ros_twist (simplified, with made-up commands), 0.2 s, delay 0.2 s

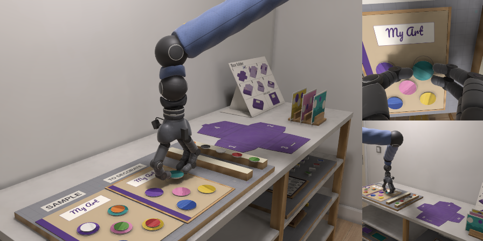R 597 -662 44, -2 -2 -100, -68 -73 3, 40, tips 0 -32 159, 15 31 160, -15 30 160. Base. Camera 544 316 495, 4 -96 -28, -100 -4 0

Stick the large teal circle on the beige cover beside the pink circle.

twist: {linear: {x: 0.008, y: -0.010, z: -0.049}, angular: {x: 0.00, y: 0.00, z: 0.00}}
gripper: {position: 0.025}
thumb: {thumb_x: 0.000, thumb_y: 0.000, thumb_z: 0.000}
index: {index_x: 0.000, index_y: 0.000, index_z: 0.000}
middle: {middle_x: 0.000, middle_y: 0.000, middle_z: 0.000}
cmd_vel: {linear: {x: 0.000, y: 0.000}, angular: {z: 0.00}}
